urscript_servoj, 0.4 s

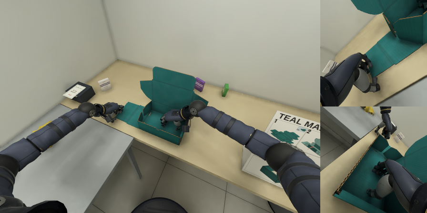R joints 50 25 -70 83 69 -51 -25, 524 -7 17, 1 1 -100, 30 95 1, 56, tips 11 11 123, 20 83 125, 4 82 125, -13 83 121, -27 85 109. L joints 27 51 -42 87 57 -38 -1, 573 308 4, 10 -4 -99, -91 39 -11, 19, tips 16 -23 106, 17 -72 106, 6 -43 73, -10 -40 65, -21 -39 58. Torso joints 735. Base. Head 6 49. Camera 124 8 643, 65 7 -75, 10 -99 0
servoj([0.8651, 0.4401, -1.2198, 1.4561, 1.2076, -0.8975, -0.4431]) # right
rq_move(106) # right
set_thumb([0.011, 0.011, 0.123]) # right
set_index([0.020, 0.083, 0.125]) # right
set_middle([0.004, 0.082, 0.125]) # right
set_ring([-0.013, 0.083, 0.121]) # right
set_little([-0.027, 0.085, 0.109]) # right
servoj([0.4631, 0.8941, -0.7358, 1.5238, 0.9863, -0.6578, -0.0145]) # left
rq_move(204) # left
set_thumb([0.016, -0.023, 0.106]) # left
set_index([0.017, -0.072, 0.106]) # left
set_middle([0.006, -0.043, 0.073]) # left
set_ring([-0.010, -0.040, 0.065]) # left
set_little([-0.021, -0.039, 0.058]) # left
set_torso([0.735])
set_base([0.000, 0.000, 0.0000])
set_head([0.1049, 0.8555])

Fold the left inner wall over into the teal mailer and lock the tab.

servoj([0.8455, 0.4345, -1.2260, 1.4226, 1.2181, -0.8802, -0.4728]) # right
rq_move(107) # right
set_thumb([0.015, 0.011, 0.124]) # right
set_index([0.021, 0.082, 0.125]) # right
set_ring([-0.012, 0.083, 0.121]) # right
servoj([0.4881, 0.8578, -0.7477, 1.4646, 1.0002, -0.6517, -0.0501]) # left
rq_move(176) # left
set_thumb([0.016, -0.016, 0.107]) # left
set_index([0.016, -0.078, 0.107]) # left
set_middle([0.006, -0.043, 0.074]) # left
set_ring([-0.010, -0.040, 0.067]) # left
set_little([-0.021, -0.039, 0.059]) # left
set_torso([0.734])
set_base([0.000, 0.000, -0.0001])
set_head([0.1025, 0.8526])
